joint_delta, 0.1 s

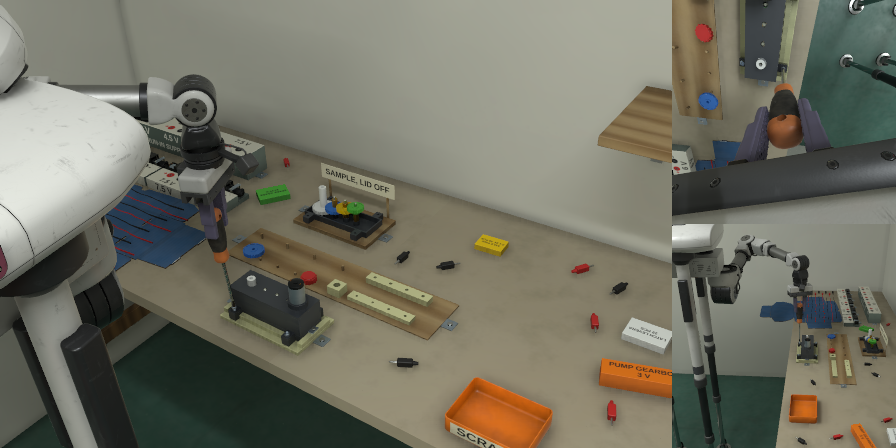R joints -78 112 81 130 67 82 -156, 586 53 206, 0 -1 -100, -97 -24 1, 31. Torso joints 642. Camera -229 -677 892, 72 44 -55, 49 -87 -6

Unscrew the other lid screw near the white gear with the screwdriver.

R499498501501502498501491
